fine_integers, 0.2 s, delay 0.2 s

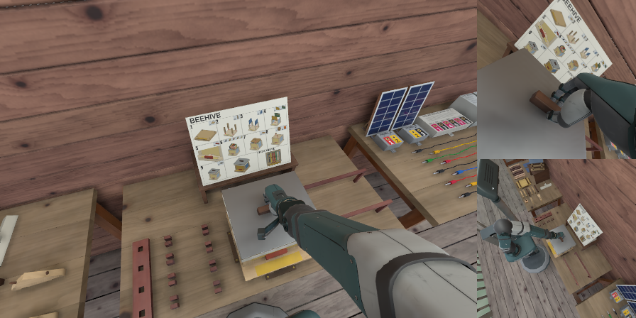R 167 474 246, 9 6 -99, 15 99 7, 14, tips 14 31 124, 25 59 125, 4 62 125. Base. Head 70 53. Camera -34 244 873, 21 57 -80, 94 -35 0
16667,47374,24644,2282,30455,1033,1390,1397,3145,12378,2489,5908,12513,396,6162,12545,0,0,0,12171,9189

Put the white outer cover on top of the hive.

16674,47319,23653,2277,30457,1033,0,1846,6214,11008,2016,3920,11627,448,4987,12005,-11,0,1,12163,9189
